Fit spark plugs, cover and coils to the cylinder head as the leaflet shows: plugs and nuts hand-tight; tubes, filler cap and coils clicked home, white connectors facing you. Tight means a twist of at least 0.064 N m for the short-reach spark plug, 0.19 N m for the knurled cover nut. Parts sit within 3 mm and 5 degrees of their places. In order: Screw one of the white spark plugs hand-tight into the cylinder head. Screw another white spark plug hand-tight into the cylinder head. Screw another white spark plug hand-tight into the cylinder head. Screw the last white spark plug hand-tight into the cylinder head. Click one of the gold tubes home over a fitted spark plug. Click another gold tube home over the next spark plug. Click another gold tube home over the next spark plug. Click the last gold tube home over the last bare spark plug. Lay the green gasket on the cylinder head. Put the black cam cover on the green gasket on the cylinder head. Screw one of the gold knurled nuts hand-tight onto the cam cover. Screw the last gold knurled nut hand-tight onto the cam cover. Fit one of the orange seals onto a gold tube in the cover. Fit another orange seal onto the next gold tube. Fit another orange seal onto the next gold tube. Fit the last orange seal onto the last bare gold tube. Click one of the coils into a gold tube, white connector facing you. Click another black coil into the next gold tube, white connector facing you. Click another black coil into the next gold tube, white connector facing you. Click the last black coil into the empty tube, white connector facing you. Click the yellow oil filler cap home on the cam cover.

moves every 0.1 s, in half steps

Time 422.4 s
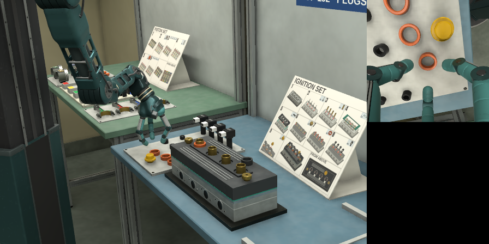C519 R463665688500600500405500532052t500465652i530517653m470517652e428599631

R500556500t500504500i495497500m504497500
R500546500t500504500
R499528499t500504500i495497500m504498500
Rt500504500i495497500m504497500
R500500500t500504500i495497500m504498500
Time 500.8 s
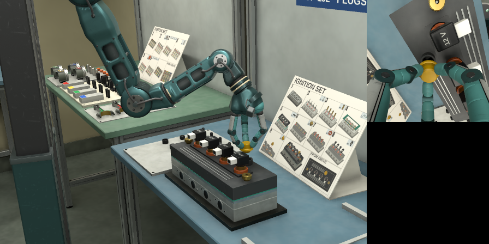C519 R538635597500600500413500549022t500483652i517510652m482510652e461602608

R501524499
R501530499499500501500
R501528499
R501524501
R500520500
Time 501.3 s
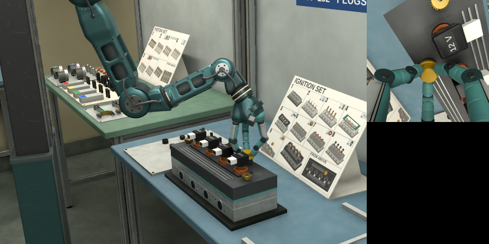C519 R538642596499600499413499549022t500483652i517510652m482510652e460603609

R500518500
R500518500
R500518500
Ri483492491m516492492
hold
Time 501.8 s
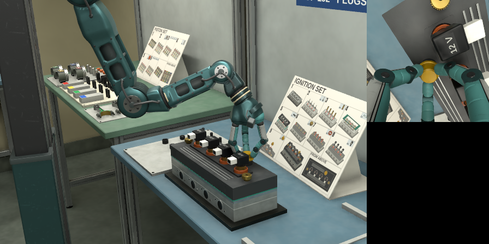C519 R538643596500600499413500549022t500483652i518510652m482510651e460603609

hold
R500506500
R500496500
R500494500
hold
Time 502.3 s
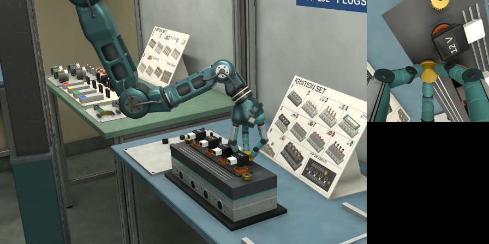C519 R538643596498600500413499549022t500483652i518510652m482510652e460603609

Ri483492492m516492492
Ri483492492m516492492
Rt500509496i487494494m512494494
R500498500t500503499i496498498m504498498
R500500500t500499500i501500500m499500500
Rt500499500i501501500
Rt500498500i501501500m499501500
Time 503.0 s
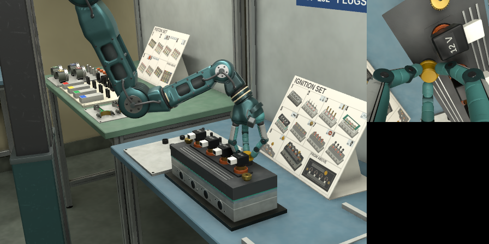C519 R538643596499600499413499549026t500481652i519511652m481511652e460603609

Rt500498500i502501500m498501500
Rt500493500i504502500m495503500
Ri504502500
R500498500t500495500m498501500
R500482500
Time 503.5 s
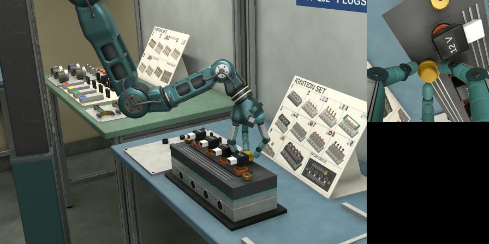C519 R538642596499600499413499549037t500474652i523514652m476514652e460603609

R499462501
R482438502
R461422504t500497500i502501500m498501500
R438416508500500500500t500492500i507504500m493504500
R421418508t500487500i511506500m488507500
